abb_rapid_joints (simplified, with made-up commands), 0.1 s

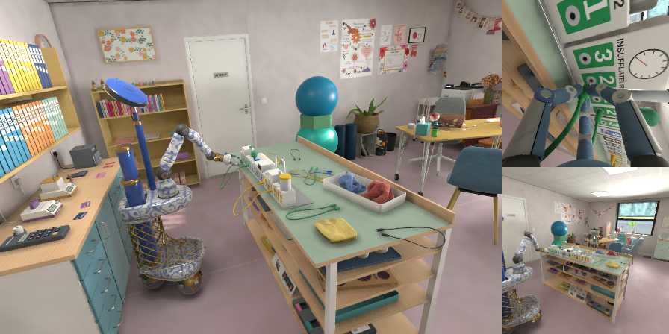R joints -8 27 15 121 39 -44 16, 654 122 906, 93 -6 -37, 22 -71 67, 9, tips 0 -13 145, 9 5 145, -13 6 146. Torso joints 405. Base. Camera 255 -1925 1660, 21 91 -36, 96 -26 -8
MoveAbsJ [-8.4,26.9,14.5,121.3,39.1,-43.8,16.4], v10, fine, tool0;
g_MoveTo 9.3;
Set_thumb [0.0,-13.0,145.1];
Set_index [8.9,5.5,145.1];
Set_middle [-13.0,6.2,145.5];
Set_torso [405.5];
Set_base [0.0,0.0,0.0];

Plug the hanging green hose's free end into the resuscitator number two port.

MoveAbsJ [-5.5,27.1,16.1,120.9,34.7,-42.0,22.7], v150, fine, tool0;
g_MoveTo 18.9;
Set_thumb [-1.0,12.0,129.1];
Set_index [-16.1,-9.6,125.1];
Set_middle [16.2,-15.4,119.6];
